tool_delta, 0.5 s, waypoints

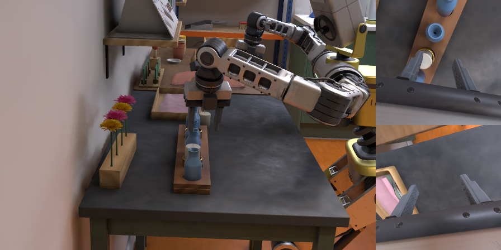R 239 440 1895, -17 99 1, 98 17 -2, 80. L 55 420 1184, -5 96 26, 99 0 16, 56. Base. Camera 1352, 1 33 94, 100 -3 0

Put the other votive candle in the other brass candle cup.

R500500500 L667563546500499497500
